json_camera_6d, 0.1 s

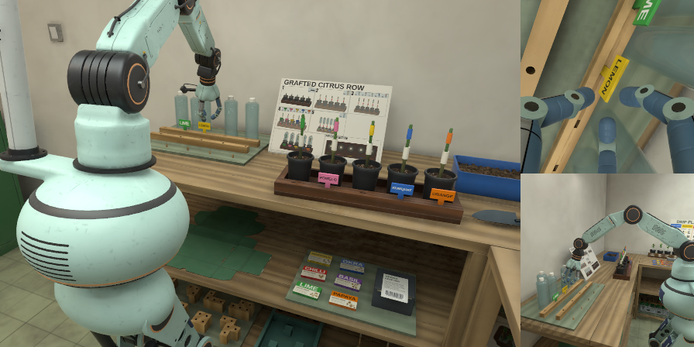R -215 -232 1462, -11 74 66, 41 -57 71, 28, tips 0 -22 146, 19 11 147, -19 11 146. Base. Camera 474, 2 -92 -39
{"arm": {"position": [-0.215, -0.232, 1.462], "rotation": [-0.906, -0.347, 0.241, 0.408, -0.570, 0.713], "gripper": 0.028, "thumb": [0.000, -0.022, 0.146], "index": [0.019, 0.011, 0.147], "middle": [-0.019, 0.011, 0.146]}, "base": [0.000, 0.000, 0.000]}

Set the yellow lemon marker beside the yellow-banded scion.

{"arm": {"position": [-0.215, -0.229, 1.467], "rotation": [-0.906, -0.347, 0.241, 0.408, -0.571, 0.712], "gripper": 0.026, "thumb": [0.000, -0.020, 0.146], "index": [0.018, 0.010, 0.147], "middle": [-0.018, 0.010, 0.146]}, "base": [0.000, 0.000, 0.000]}
